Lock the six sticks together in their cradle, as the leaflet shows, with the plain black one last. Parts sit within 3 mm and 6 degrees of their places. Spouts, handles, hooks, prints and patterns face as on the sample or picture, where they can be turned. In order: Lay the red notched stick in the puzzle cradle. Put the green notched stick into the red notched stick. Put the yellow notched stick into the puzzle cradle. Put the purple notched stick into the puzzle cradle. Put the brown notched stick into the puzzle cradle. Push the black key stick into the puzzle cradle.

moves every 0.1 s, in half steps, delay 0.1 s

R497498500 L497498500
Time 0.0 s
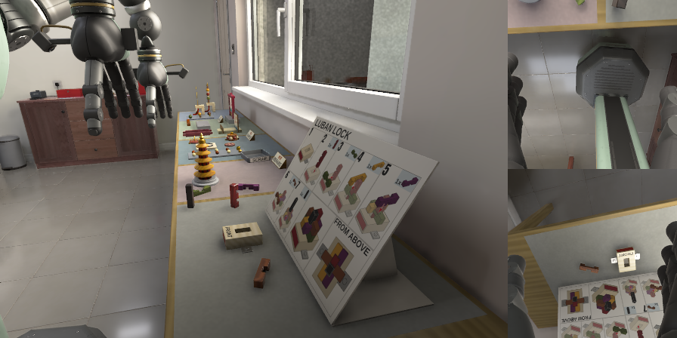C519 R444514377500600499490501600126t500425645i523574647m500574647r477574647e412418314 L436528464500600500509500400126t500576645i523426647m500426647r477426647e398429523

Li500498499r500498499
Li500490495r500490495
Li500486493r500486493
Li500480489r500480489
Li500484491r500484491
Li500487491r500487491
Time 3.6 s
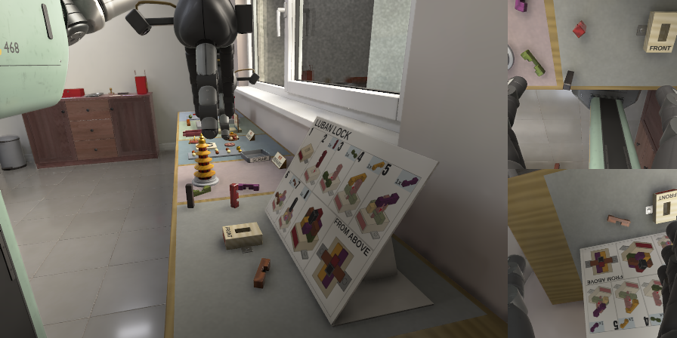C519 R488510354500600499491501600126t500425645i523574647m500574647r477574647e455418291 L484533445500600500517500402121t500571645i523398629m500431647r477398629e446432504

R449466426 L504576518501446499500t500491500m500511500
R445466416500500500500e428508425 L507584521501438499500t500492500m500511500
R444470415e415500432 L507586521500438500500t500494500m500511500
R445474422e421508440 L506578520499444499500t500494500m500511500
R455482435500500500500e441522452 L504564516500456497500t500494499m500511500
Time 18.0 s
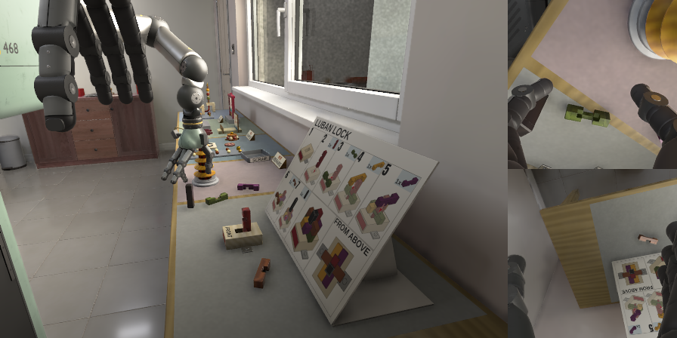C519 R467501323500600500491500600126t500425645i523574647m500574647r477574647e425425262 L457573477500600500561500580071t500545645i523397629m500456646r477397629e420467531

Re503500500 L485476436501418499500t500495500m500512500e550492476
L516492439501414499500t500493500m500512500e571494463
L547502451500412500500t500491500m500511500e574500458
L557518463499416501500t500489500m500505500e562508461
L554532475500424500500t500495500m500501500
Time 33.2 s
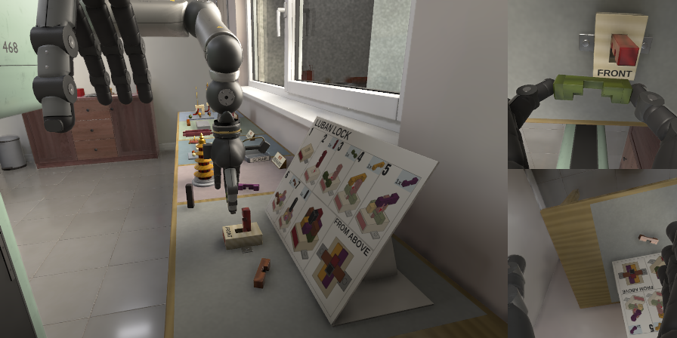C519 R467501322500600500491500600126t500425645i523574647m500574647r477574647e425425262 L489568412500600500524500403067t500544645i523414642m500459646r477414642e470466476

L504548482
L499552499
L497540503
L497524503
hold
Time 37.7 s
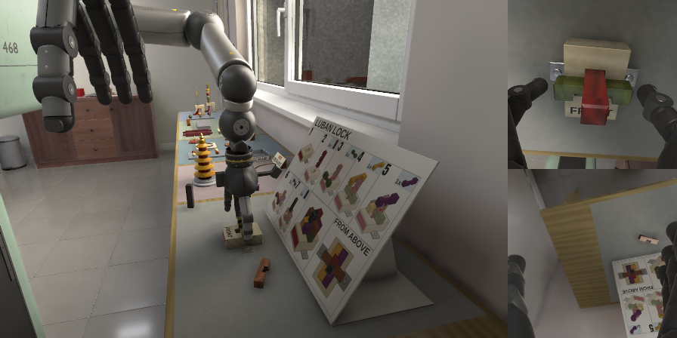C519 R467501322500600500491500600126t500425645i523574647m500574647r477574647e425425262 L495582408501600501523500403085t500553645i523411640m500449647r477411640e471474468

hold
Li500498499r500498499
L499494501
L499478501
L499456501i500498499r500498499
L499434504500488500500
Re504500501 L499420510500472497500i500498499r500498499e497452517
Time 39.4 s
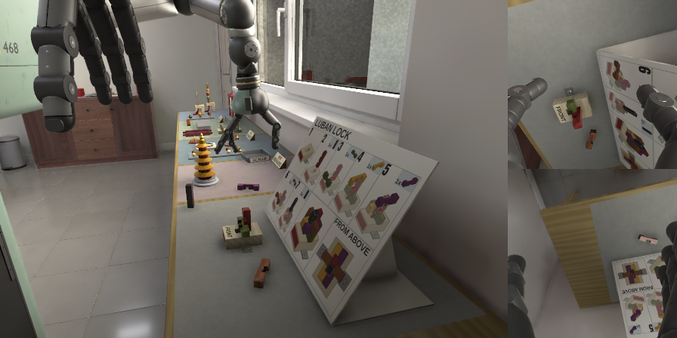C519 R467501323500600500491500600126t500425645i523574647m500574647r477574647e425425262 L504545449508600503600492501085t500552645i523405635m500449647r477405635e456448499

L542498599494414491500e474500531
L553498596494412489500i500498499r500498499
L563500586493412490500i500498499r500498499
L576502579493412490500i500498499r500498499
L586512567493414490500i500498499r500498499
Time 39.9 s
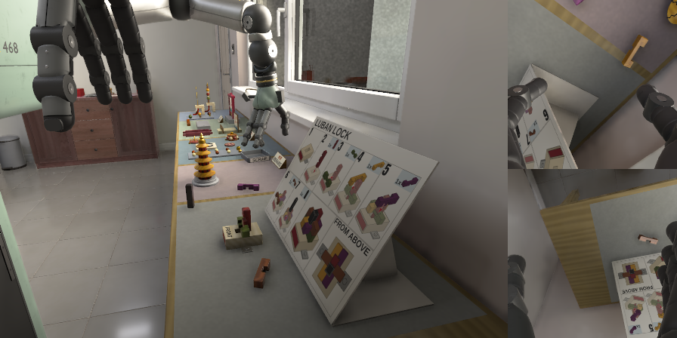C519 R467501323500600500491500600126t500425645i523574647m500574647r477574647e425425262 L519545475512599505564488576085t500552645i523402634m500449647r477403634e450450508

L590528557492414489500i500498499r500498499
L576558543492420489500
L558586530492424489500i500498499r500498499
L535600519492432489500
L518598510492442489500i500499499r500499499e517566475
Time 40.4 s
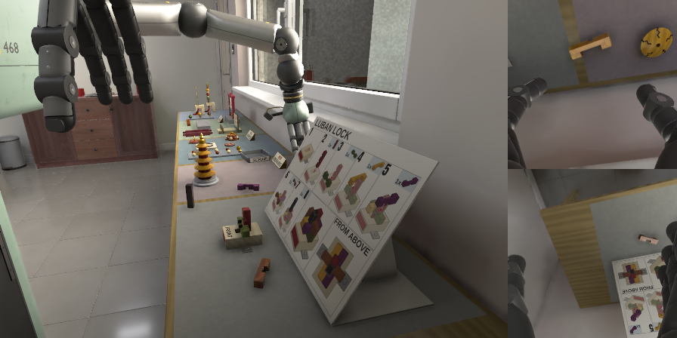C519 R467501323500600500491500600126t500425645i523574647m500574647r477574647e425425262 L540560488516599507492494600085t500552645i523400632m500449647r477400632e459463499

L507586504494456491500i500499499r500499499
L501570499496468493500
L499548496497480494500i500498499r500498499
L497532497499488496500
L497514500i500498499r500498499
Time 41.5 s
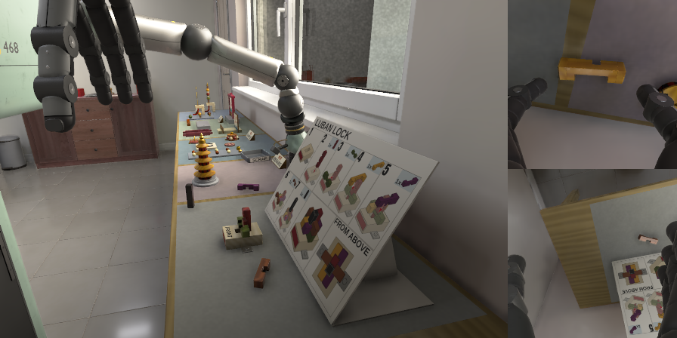C519 R467501323500600500491500600126t500425645i523574647m500574647r477574647e425425262 L542581489519598508459500591085t500552645i523400632m500449647r477400632e461479494

L496496499i500499499r500499499
hold
Li500498498r500498498
hold
hold
L499512499i500498498r500498498
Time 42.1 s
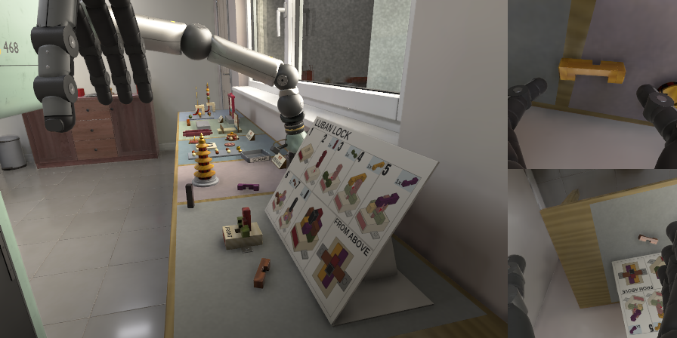C519 R467501323500600500491500600126t500425645i523574647m500574647r477574647e425425262 L542581488519598508459500591085t500552645i523398630m500449647r477398630e461479494

L497524497
L499528499
L503524500500500500500
L501520501
L500512503
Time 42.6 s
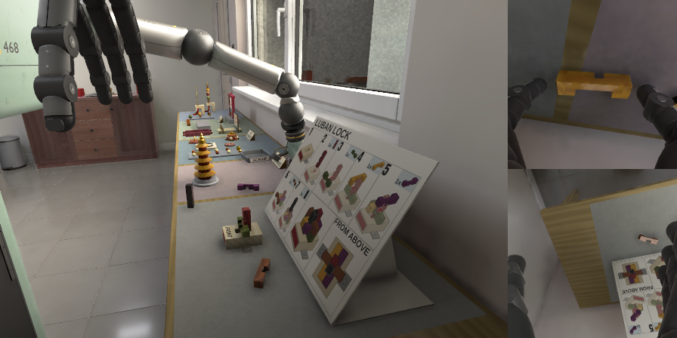C519 R467501323500600500491500600126t500425645i523574647m500574647r477574647e425425262 L542587488519598508459500591085t500552645i523397628m500449647r477397628e462483491

hold
L497502500
hold
hold
L499502499t500497500i500501501m500504500r500501501
Lt500493500m500507500
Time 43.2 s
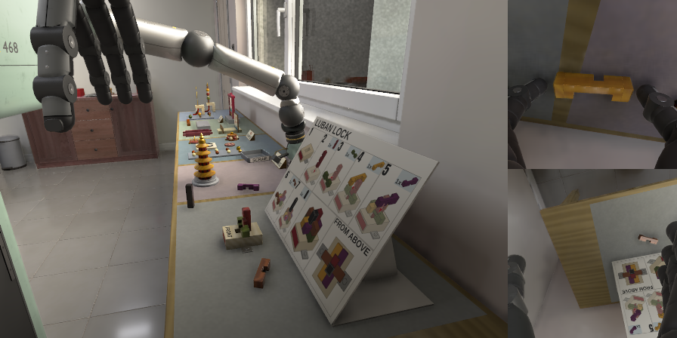C519 R467501323500600500491500600126t500425645i523574647m500574647r477574647e425425262 L542588488519598508459501591085t500552645i523397628m500449646r477397628e462484490

L497502500t500490500m500510500
L496502501501500501500t500490500m500513500
Lt500491500m500513501
Lm500512501
Lt500505500m500502500
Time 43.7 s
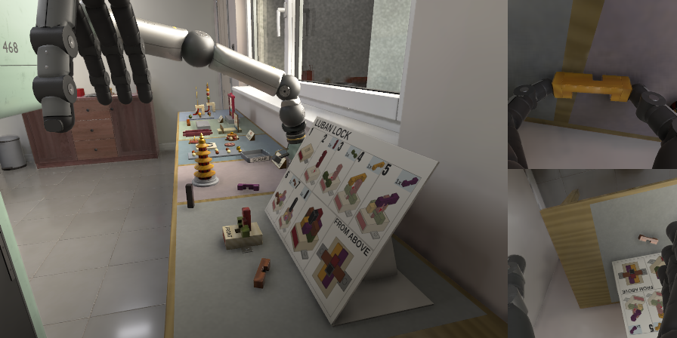C519 R467501323500600500492500600126t500425645i523574647m500574647r477574647e425425262 L543588488519598508459501591068t500543645i523397629m500457646r477397629e462484489

L496504504t500503500i500502502m500507500r500502502
Lt500499500i500506505m500511499r500506505
L493502504501502501500t500495500m500514499
L477490503501514504500t500494500i500506505r500506505
L459476498500530508500t500493499i500506505r500506505
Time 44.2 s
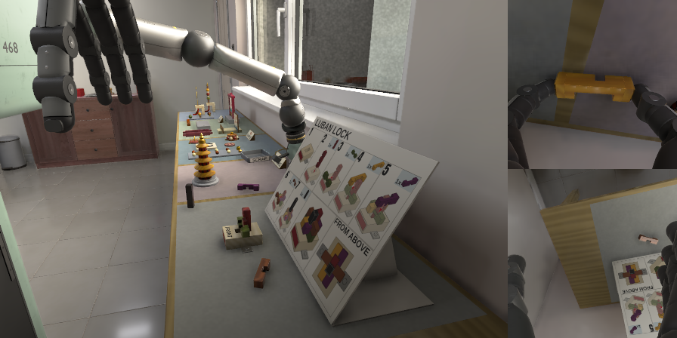C519 R467501322500600500491500600126t500425645i523574647m500574647r477574647e425425262 L542588488518598507461501592067t500546645i523402633m500460646r477402633e462484490

L445464493497548511500i500507505r500507505
L431458487496562516500i500507505r500507505
L419456479493576516500i500507504r500507504e474446545
L412454466489588517500t500493500i500507504r500507504
L414454450486592514500i500507504r500507504
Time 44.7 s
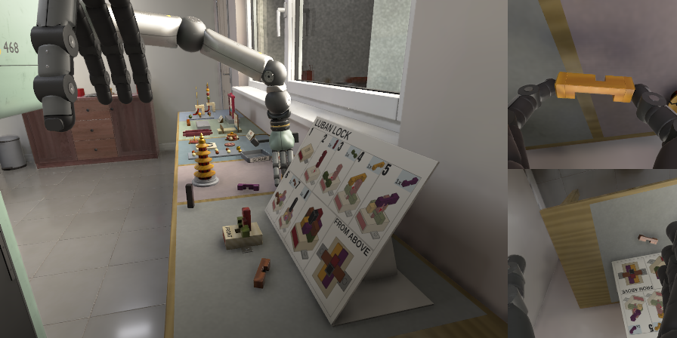C519 R467501323500600500491500600126t500425645i523574647m500574647r477574647e425425262 L524578484508600496517502599067t500545645i523412640m500461646r477412640e455473503

L418454432482592510500i500507504r500507504
L424456415479586507500i500507503r500506503
L432458401479578504500
L444460392480566503500
L454464388484554501500i500501501r500503501e521478476
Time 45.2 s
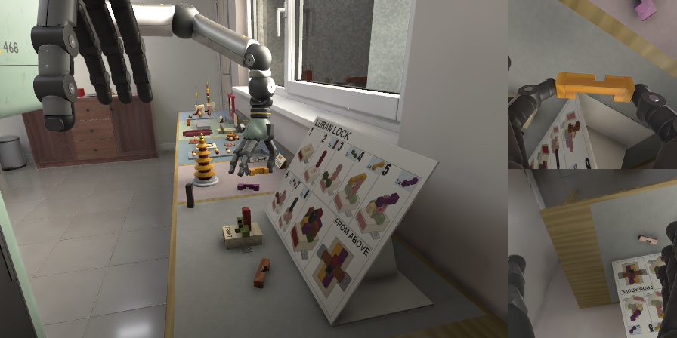C519 R467501323500600500491500600126t500425645i523574647m500574647r477574647e425425262 L504567462492598480581518556067t500545645i523421644m500461646r477420644e450463509

L462468382486542500500e528484463
L471474380487530499500e531492461
L481482378490522499500
L491492380493514499500
L493508388496508499500
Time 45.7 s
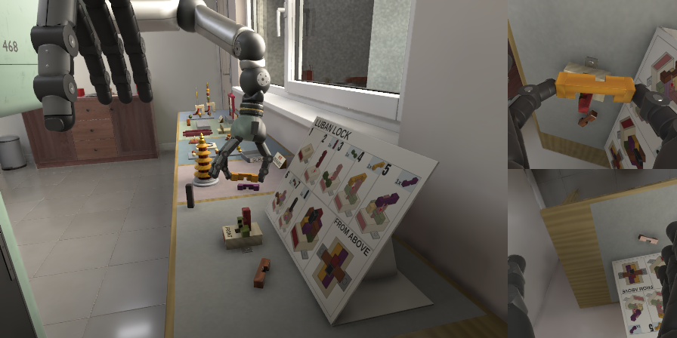C519 R467501323500600500491500600126t500425645i523574647m500574647r477574647e425425262 L496560429485595473595521525067t500545645i523422645m500461646r477423645e458459500

L498524407497504500500
L500546446
L500562483499500499500
L497554503
L497536506
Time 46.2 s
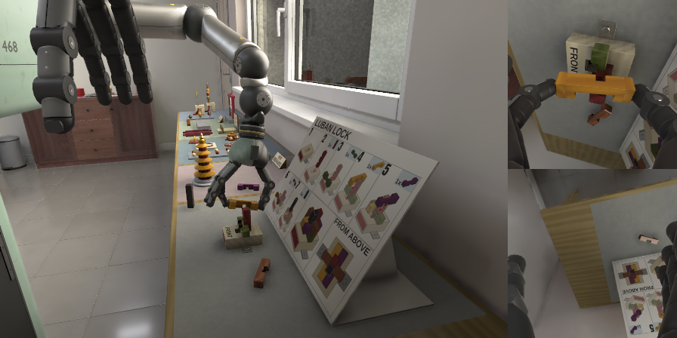C519 R467501322500600500491500600126t500425645i523574647m500574647r477574647e425425262 L496571412485595472595522522067t500545645i523422645m500461646r477423645e466467486

L497518503
hold
hold
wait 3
L500498503
hold
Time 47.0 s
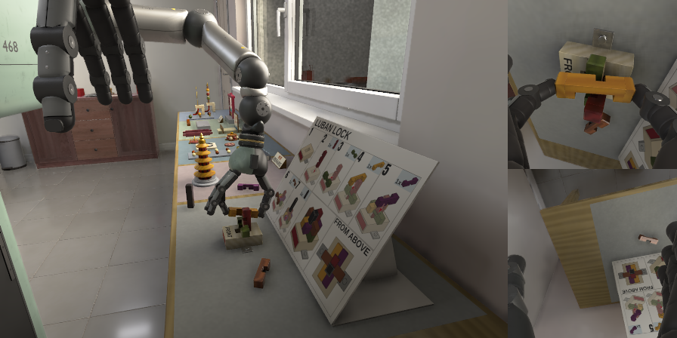C519 R467501323500600500491500600126t500425645i523574647m500574647r477574647e425425262 L495575413485595472595521522067t500545645i523422645m500461646r477423645e466471486

hold
hold
L497502494499500501500
L499504487497502503500
L499504487e510500482
L499504490500500503500
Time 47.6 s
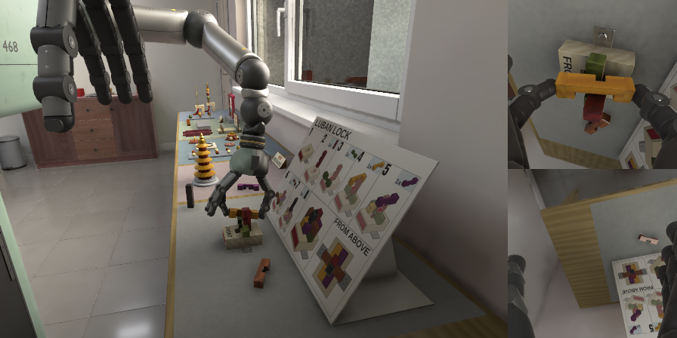C519 R467501323500600500491500600126t500425645i523574647m500574647r477574647e425425262 L496575412484594471595523521067t500545645i523422645m500461646r477423645e466471485

L499502496
L497502497
L494502497
L493500499
L494500500500500497500
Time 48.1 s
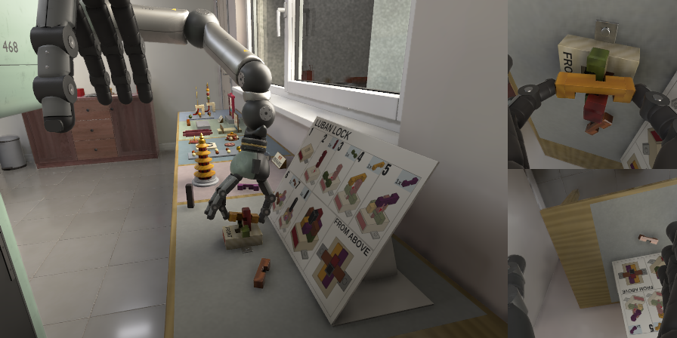C519 R467501323500600500491500600126t500425645i523574647m500574647r477574647e425425262 L496577410483594471595524521067t500545645i523422645m500461646r477423645e467471483

L496500501500500494500
L494502500504500484500
L493504499509500477500
L494502500507500482500
hold
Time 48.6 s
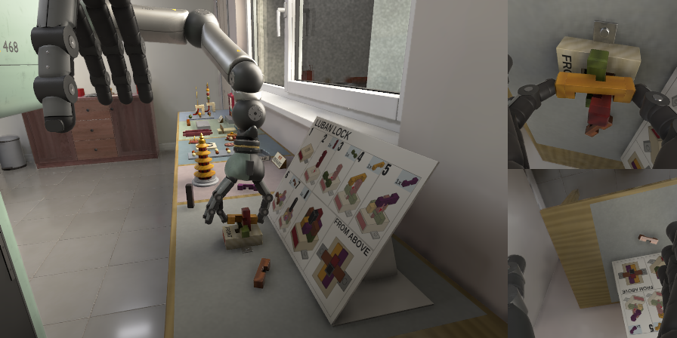C519 R467501323500600500491500600126t500425645i523574647m500574647r477574647e425425262 L495578409493596475597513521067t500545645i523422645m500461646r477423645e467471484

hold
L499498501
hold
hold
L496500501503500494500
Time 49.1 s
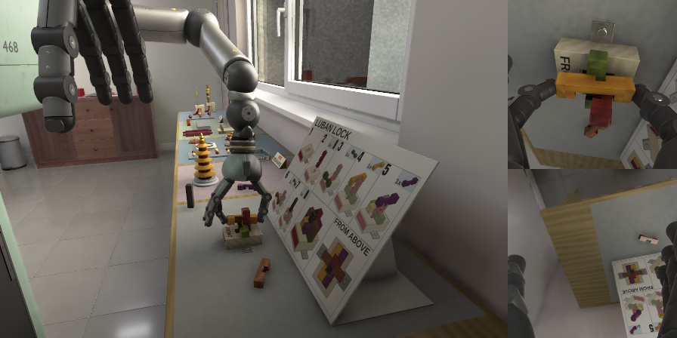C519 R467501323500600500491500600126t500425645i523574647m500574647r477574647e425425262 L495578409496597476597510522067t500545645i523422645m500461646r477423645e466471484

L496502501504500490500
L496502501503500489500
L497502500503500492500
L497504503503500494500
L497504503
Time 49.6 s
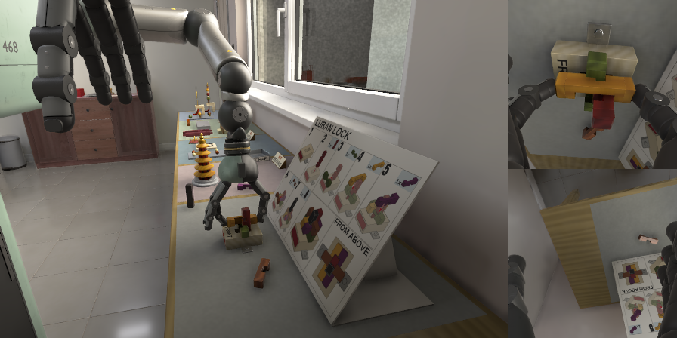C519 R467501323500600500491500600126t500425645i523574647m500574647r477574647e425425262 L494578409503598479598502522067t500545645i523422645m500461646r477423645e466471485

hold
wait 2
Lt500505499i500495498m500495500r500495498
hold
Lt500504499i500495498r500495498
Lt500503499i500495497m500495500r500495498
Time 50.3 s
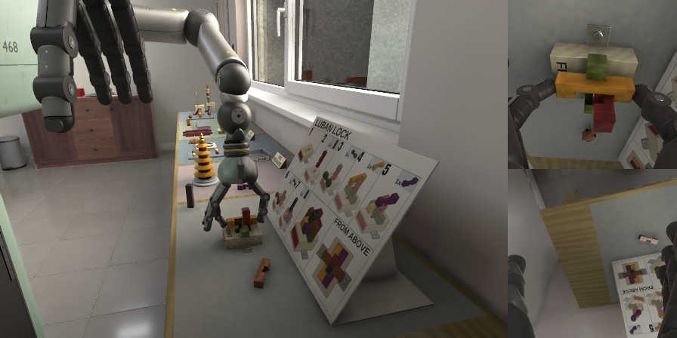C519 R467501323500600500491500600126t500425645i523574647m500574647r477574647e425425262 L494579409503598479598501522071t500548644i523418644m500458646r477420644e466471484

Lt500501500i500495497m500495500r500495497
Lm500495500r500495497
Lt500501501i500495497m500496500r500495497
Lt500502501i500496497m500497500
Lt500501500i500496497m500497500r500496497
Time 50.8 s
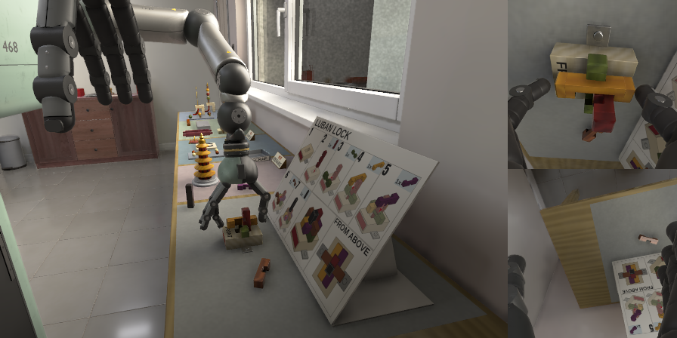C519 R467501323500600500491500600126t500425645i523574647m500574647r477574647e425425262 L494579409503598479598501522081t500551644i523412640m500452646r477413640e466471484

Lt500501500i500496498m500498500r500496497
Li500496497r500496497
Li500496497r500496497
L499496501i500496497r500496497
L499478501i500496497r500496497
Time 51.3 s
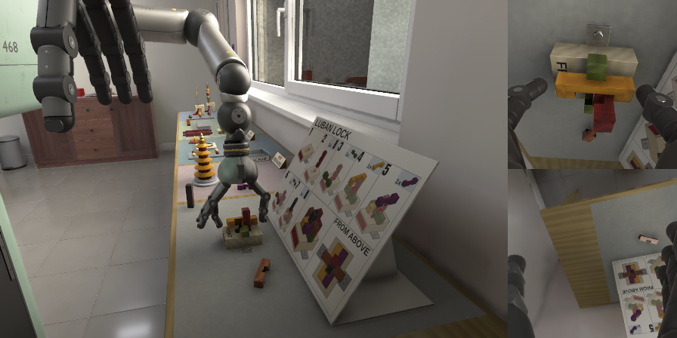C519 R467501323500600500491500600126t500425645i523574647m500574647r477574647e425425262 L494579409503598479598501522085t500552645i523406636m500449647r477407637e466471484

L497460506500496500500i500496497r500496497
L494456528501480504500i500496497r500496497
L488464557501460510500r500496497
L486478582501438513500r500496497e467488564
L483490593503422514500i500499499r500496497
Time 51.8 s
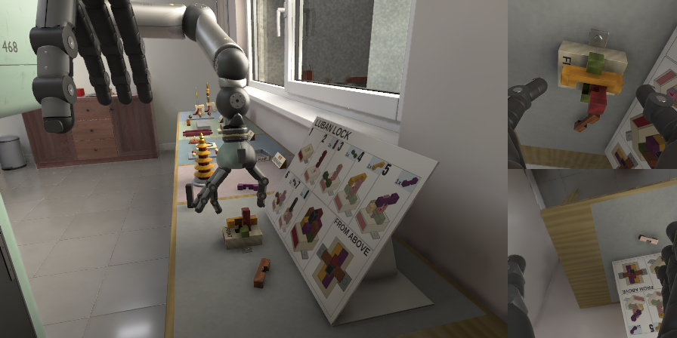C519 R467501322500600500491500600126t500425645i523574647m500574647r477574647e425425262 L493571415503598480593504536085t500552645i523400632m500449647r477402632e464467491

L484496595504414516500i500499499r500496497
L484500589506410517500
L484502586506410517500
L487500581506412514500r500499499e463504542
L487500581506410511500e463502539
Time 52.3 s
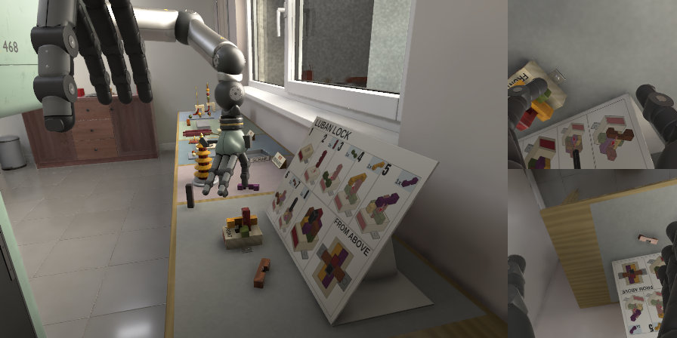C519 R467501323500600500491500600126t500425645i523574647m500574647r477574647e425425262 L490570440502599486537512592085t500552645i523401632m500449647r477397628e452468508

L490500578507410510500e466502534
L493502581507410510500
L497502582506410509500
L503500585507410507500
L511500585507410507500
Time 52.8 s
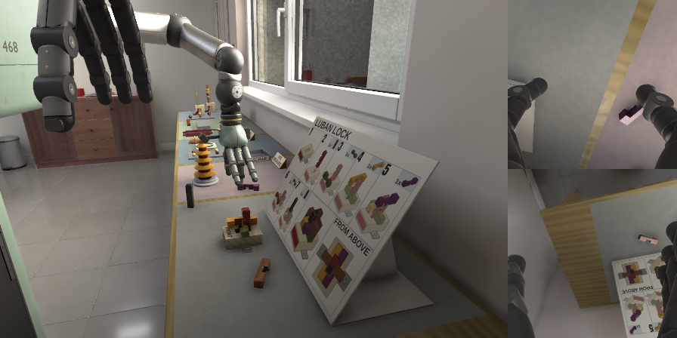C519 R467501323500600500491500600126t500425645i523574647m500574647r477574647e425425262 L488570463501600493454507588085t500552645i523401632m500449647r477396628e442469518

L528504576507416504500e490504507
L539510568506424503500e509504494
L538526552504434501500e518512487
L528540534506448500500e518524485
L513540516504468499500e517526486
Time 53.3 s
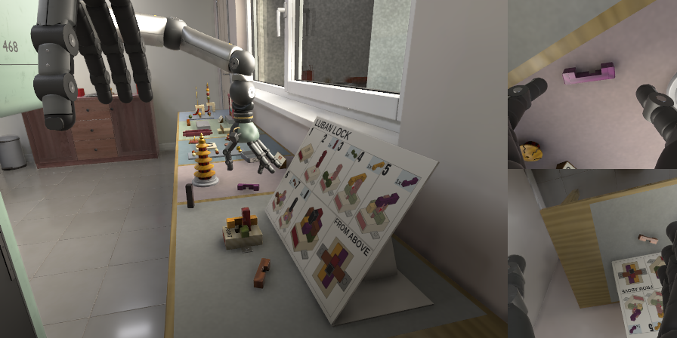C519 R467501323500600500491500600126t500425645i523574647m500574647r477574647e425425262 L496574483500600498405500532085t500552645i523401632m500449647r477396628e439471520

L504528504501482499500
L499516501
hold
hold
hold
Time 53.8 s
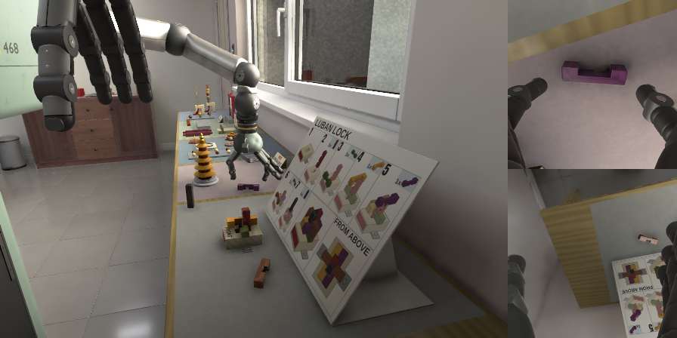C519 R467501323500600500491500600126t500425645i523574647m500574647r477574647e425425262 L498581485500600500401500515085t500552645i523401632m500449647r477396628e441475518

hold
L499498499
hold
L500498497
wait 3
L494512500
